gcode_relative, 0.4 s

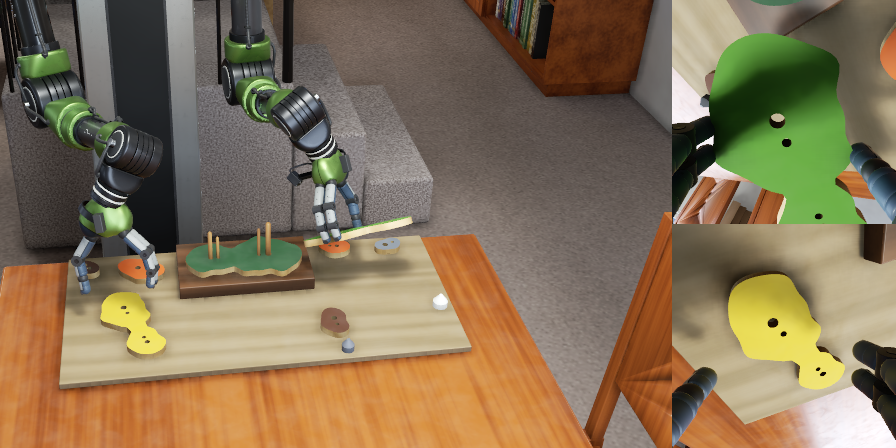R 561 -55 88, 33 11 -94, 17 97 18, 101, tips 0 -60 145, 12 59 146, -12 59 146. L 492 358 122, 53 18 -83, -73 59 -34, 98, tips 0 58 146, 12 -57 147, -12 -57 147. Camera 1977 28 1096, -83 17 -54, 18 98 4

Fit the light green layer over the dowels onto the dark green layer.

T2 G91 G1 X-6.2 Y-22.4 Z20.1 A-17.0 B-7.3 C20.8 S83.3
